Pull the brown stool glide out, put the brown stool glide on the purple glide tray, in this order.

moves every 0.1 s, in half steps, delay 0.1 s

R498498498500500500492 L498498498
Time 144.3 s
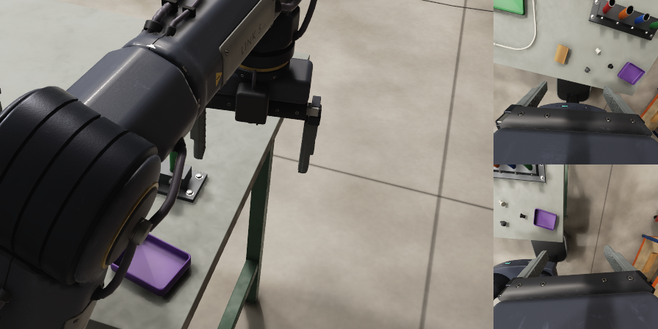C542 R506624391500600500599500486110e475567319 L407634422500600500599500486110e352569367

R495500505
R489504514500500500484
R482512533
R471520556500500500480
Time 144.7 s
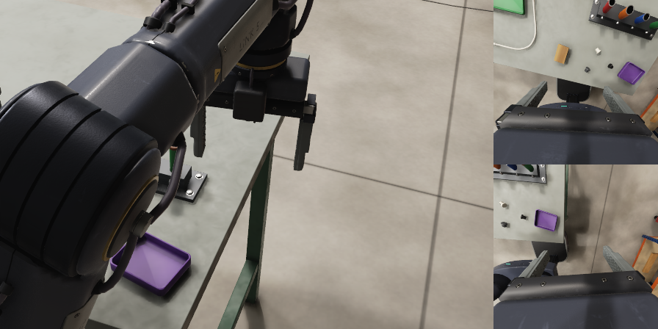C542 R504625394500600500599500486094e474567322 L407634422500600500599500486110e352569367

R464526575
R457528586500500500492
R457530588
R456532591502500498492
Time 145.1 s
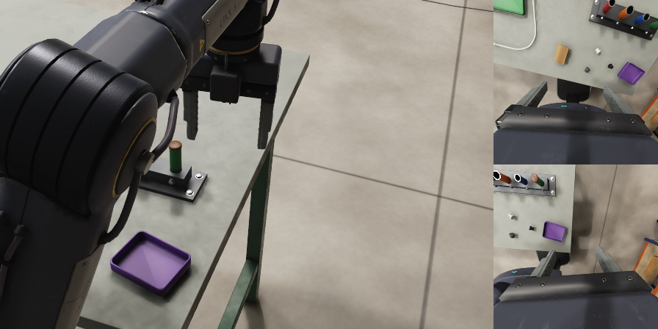C542 R496631412500600499599500486078e472568338 L407634422500600500599500486110e352569366

R457532588
R457532588502500500492
R457532589
R457534589502500500492
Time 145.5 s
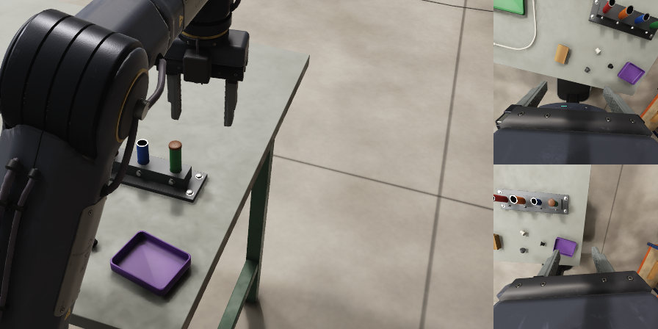C542 R488638431500600500599500486062e469573355 L407634422500600500599500486110e352569366

R457540588
R462548580500500500492
R469562569
R471578558
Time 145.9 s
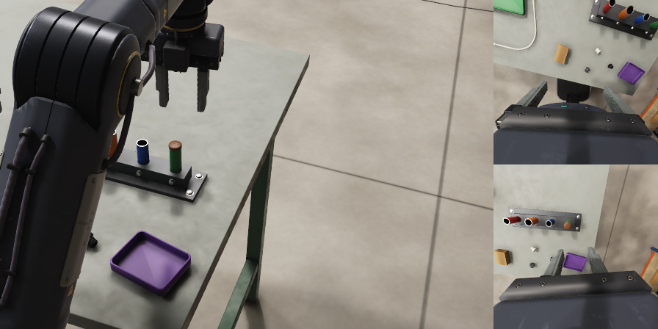C542 R480649448500600499599500486046e465583372 L407634422500600500599500486110e352569366

R481574537
R490560519
R497540506
R498524500
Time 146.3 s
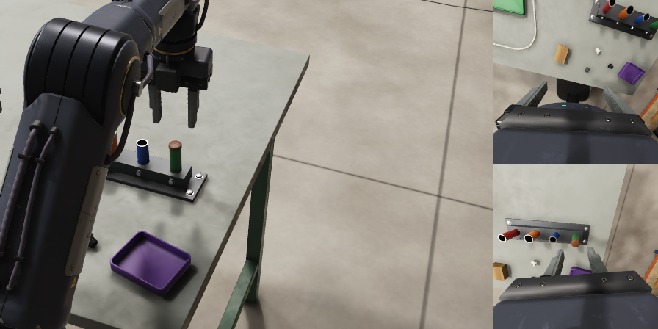C542 R477662454500600499599500486046e464588378 L407634422500600500599500486110e352569366

R498512500
hold
R498500498
hold
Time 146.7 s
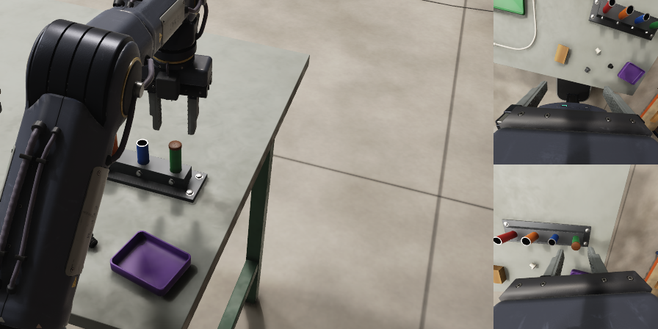C542 R477664454500600500599500486046e464589379 L407634422500600500599500486110e352569366

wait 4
R497496495
hold
hold
hold
R500514498
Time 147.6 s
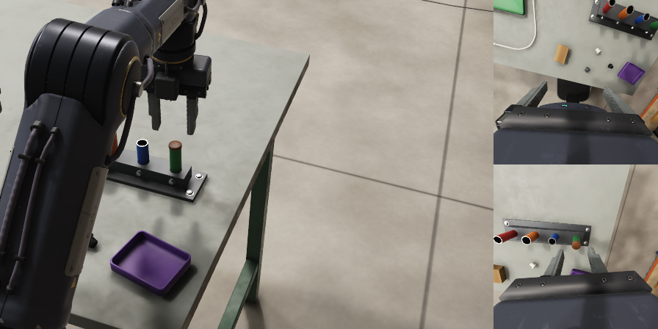C542 R477664454500600500599500486046e464588378 L407634422500600500599500486110e352569366

R500528498
R498544498
R498548498
R498538498
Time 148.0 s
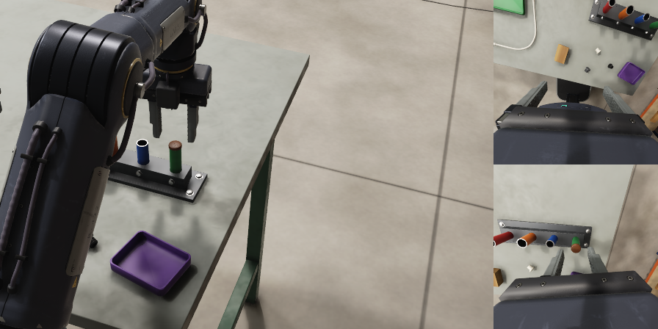C542 R477671454500600499599500486046e464590380 L407634422500600500599500486110e352569366

R500522498
hold
hold
hold
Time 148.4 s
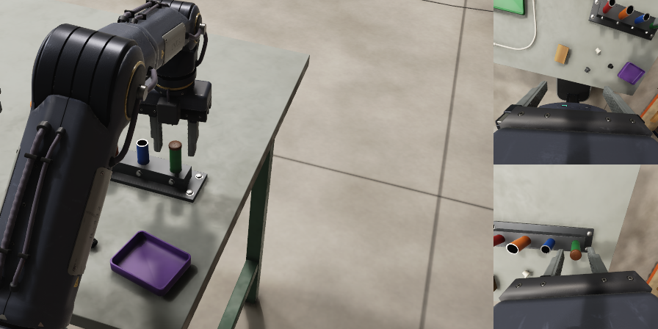C542 R477675454500600500599500486046e465591381 L407634422500600500599500486110e352569366

R498498500502500500460
R498498500502500500460
R498498498500500500460
hold
R500498498500500498460
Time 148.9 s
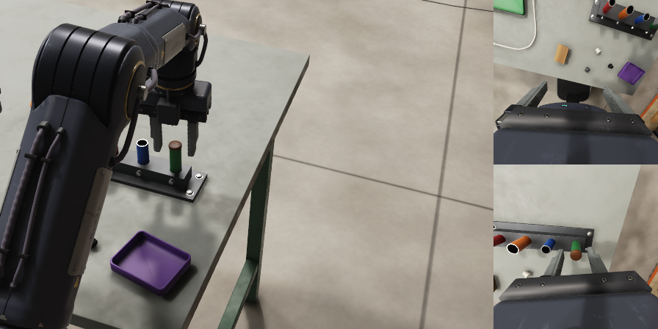C542 R477675454500600500599500486034e465591381 L407634422500600500599500486110e352569366

R500498498500500498473
hold
R498498498500500500500
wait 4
R498494498500516500500
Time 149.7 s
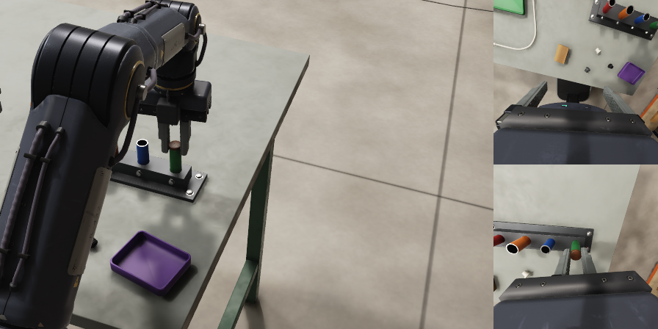C542 R477675454500600500599500486020e464591381 L407634422500600500599500486110e352569366

R498490498500532500500
R498486498500542500500
R498484498500542500500
R498482500502542500500
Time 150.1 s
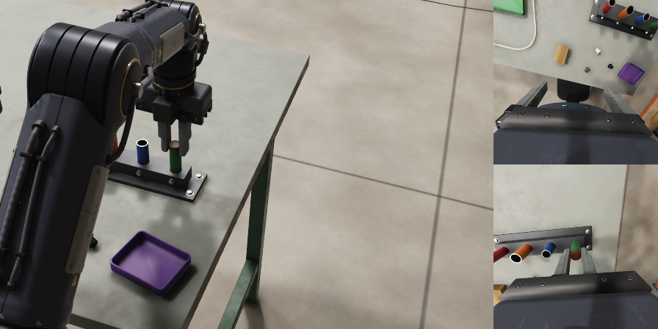C542 R477675454500600499592500462020e463590381 L407634423500600500599500486110e352569366

R498482500502542500500
R498482500502542498500
R498482498500542498500 L496500497
R498482498500540500500
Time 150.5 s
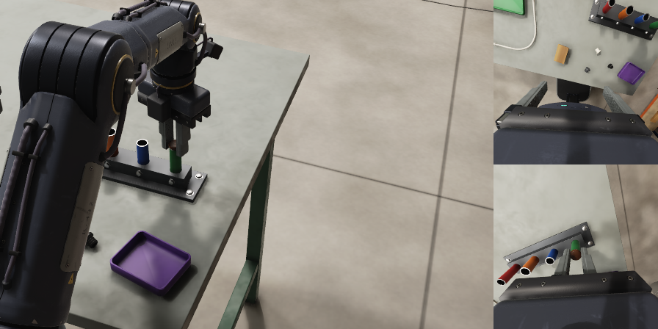C542 R477675454500600500577500436020e461590381 L407634422500600500599500486110e352568366

R498482498500540500500
R498482498502542500500
R498482498502542498500
R498482498500542498500
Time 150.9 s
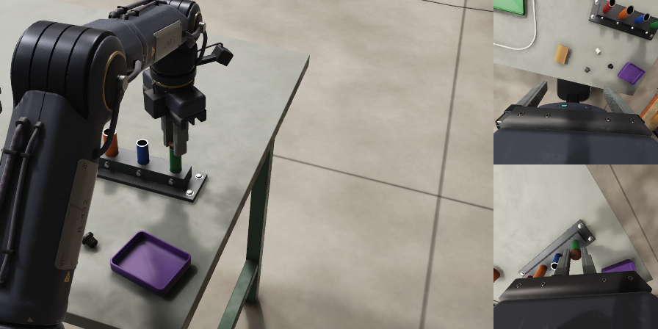C542 R477674454500600500555500417020e459590381 L407634423500600500599500486110e352568366

R498484498500540500500
R498490498500540500500
R498500498500538500500e484506507
R498504498498524500500
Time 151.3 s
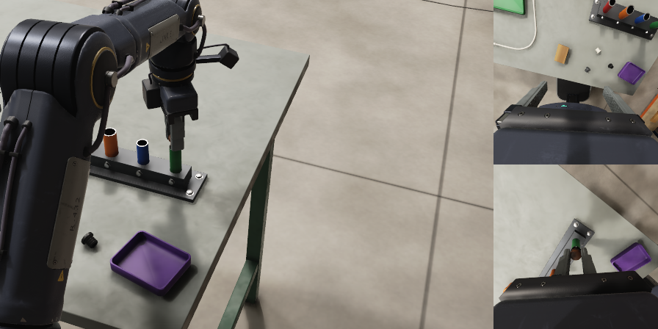C542 R477672454500600500529500404020e457589381 L407634422500600500599500486110e352568366

hold
hold
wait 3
R501500496
hold
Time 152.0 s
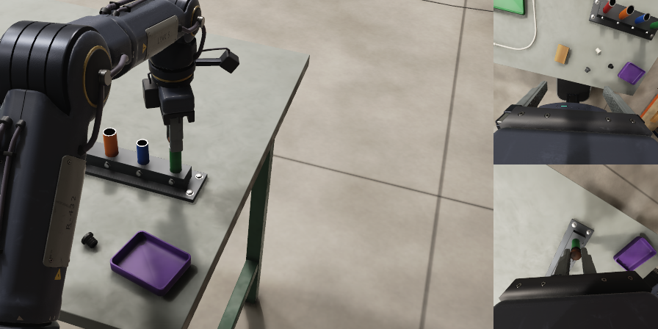C542 R477672454500600500525500403020e456590382 L407634422500600500599500486110e352569366

hold
hold
R498490498
R498478498
R497454493
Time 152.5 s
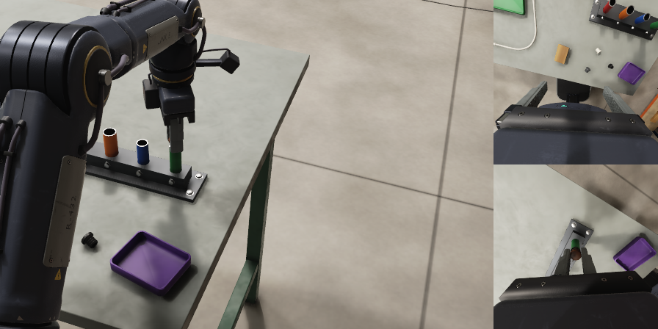C542 R477671454500600500525500403020e456589381 L407634422500600500599500486110e352569366

R497438481
R494450448
R489474417
R487500398
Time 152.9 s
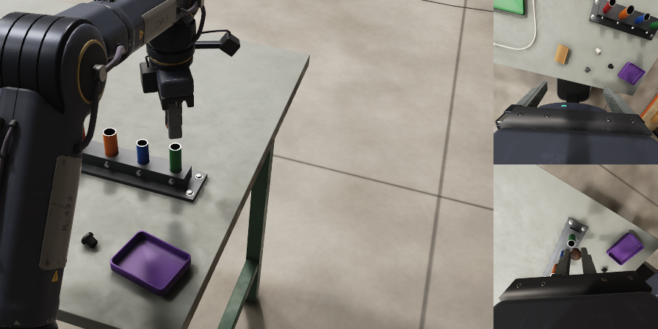C542 R477662447500600500525500403020e456580371 L407634422500600500599500486110e352569366

R486514393
R485522395
R486526393
R488538402
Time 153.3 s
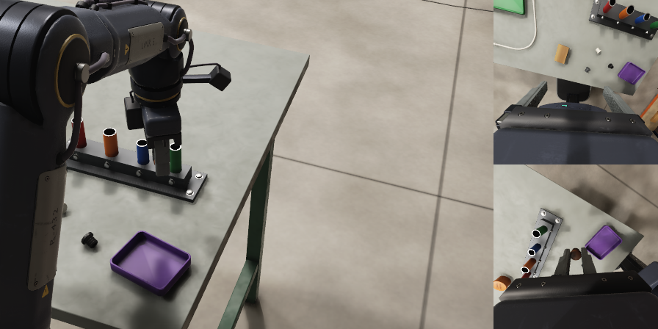C542 R474665425500600500525500403020e457570355 L407634422500600500599500486110e352569366

R488554410
R490568433
R494572456
R496556477
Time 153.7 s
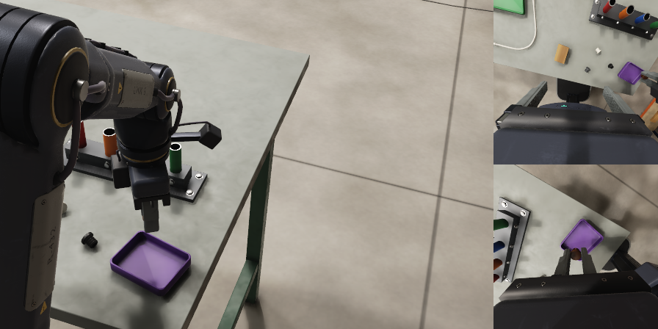C542 R472677409500600500525500403020e459569351 L407634422500600500599500486110e352569366

R498534491
R498518498
hold
R498502498
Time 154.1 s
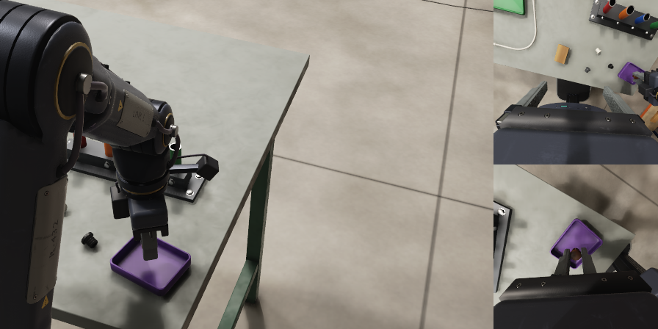C542 R472685407500600500525500403020e458570354 L407634422500600500599500486110e352569366

hold
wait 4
R500496500
hold
hold
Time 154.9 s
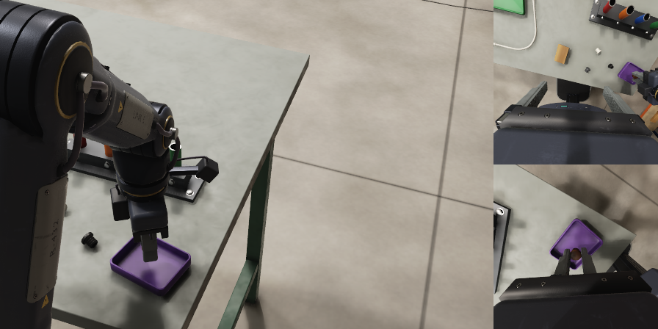C542 R472685407500600500525500403020e458570354 L407634422500600500599500486110e352569366

hold
R498510498
R498522498
R498528500
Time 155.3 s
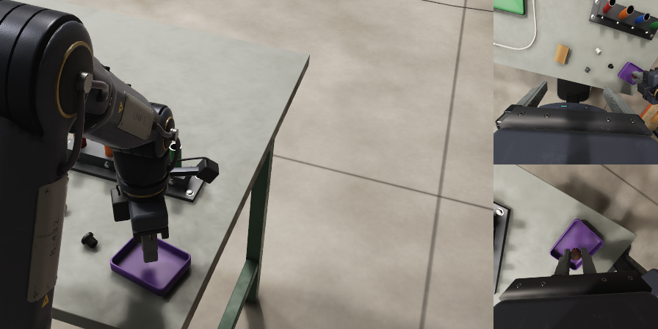C542 R471687407500600500525500403020e458571355 L407634422500600500599500486110e352569366

R498528500
R498522498
R498512498
R500504498
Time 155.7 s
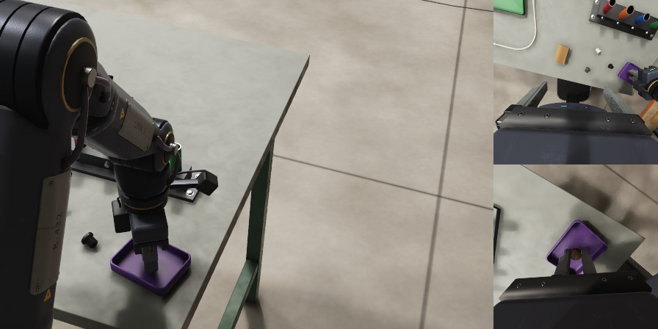C542 R471692407500600500525500403020e458572359 L407634422500600500599500486110e352569366

hold
hold
R500500498500500500518
hold
hold
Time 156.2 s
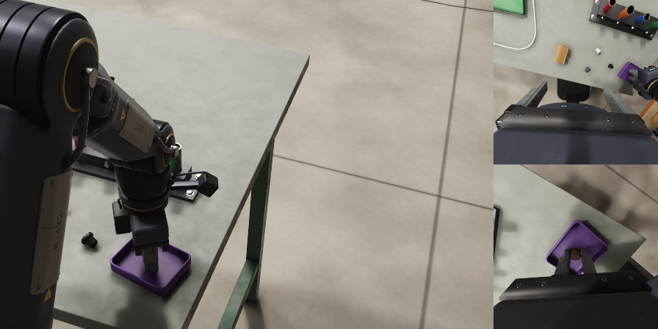C542 R472692407500600500525500403029e458573359 L407634422500600500599500486110e352569366

hold
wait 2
R498492500
R498480500
R498460498
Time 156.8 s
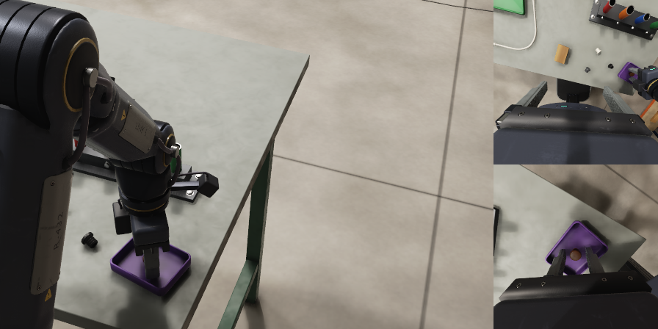C542 R471691407500600500525500403038e458572358 L407634422500600500599500486110e352569366

R498438498
R498420500
R500410498
R500416498
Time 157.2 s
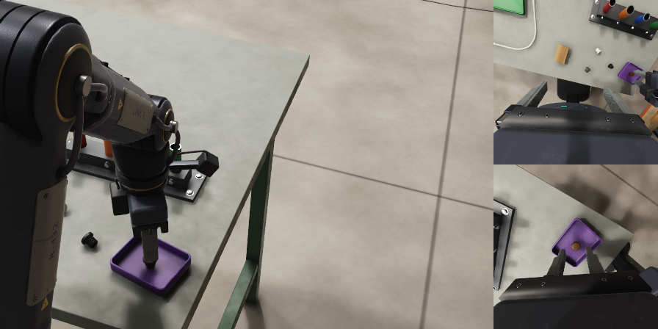C542 R471678407500600500525500403038e459567347 L407634422500600500599500486110e352569366

R498432498
R498458498
R498480500
hold
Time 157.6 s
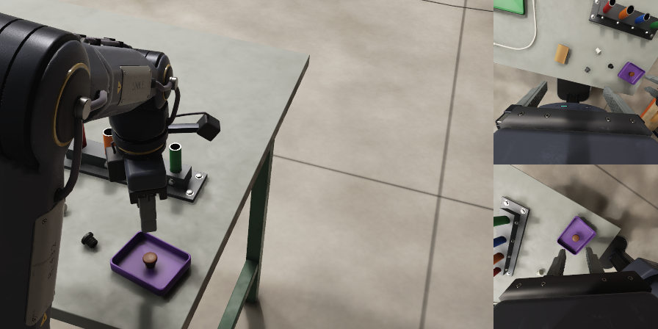C542 R472666407500600500525500403038e461566341 L407634422500600500599500486110e352569366

hold
hold
hold
hold
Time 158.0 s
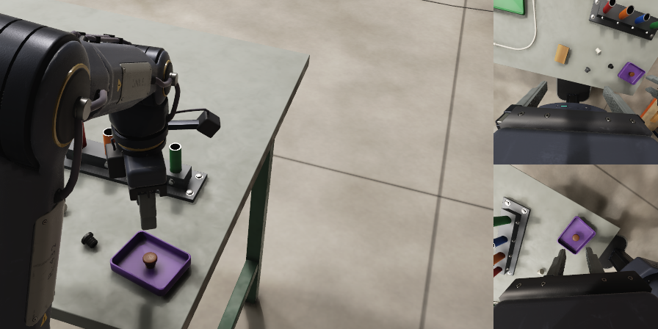C542 R471666407500600500525500403038e461566341 L407634422500600500599500486110e352569366

hold
hold
hold
hold
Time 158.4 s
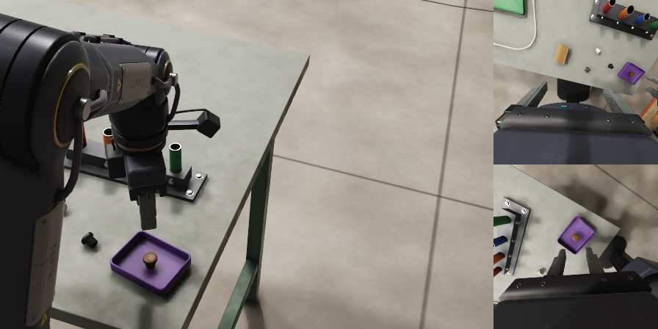C542 R471666407500600500525500403038e461566341 L407634422500600500599500486110e352569366

hold
hold
hold
hold
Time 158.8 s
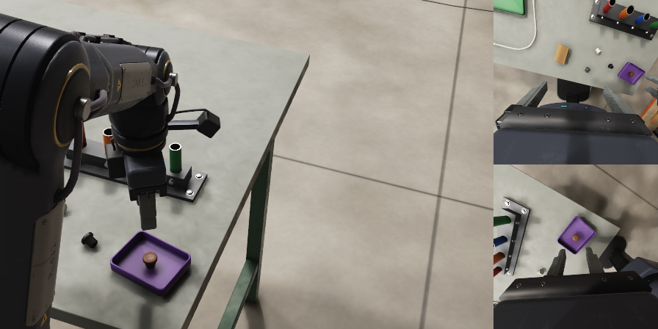C542 R471666407500600500525500403038e461566341 L407634422500600500599500486110e352569366

done
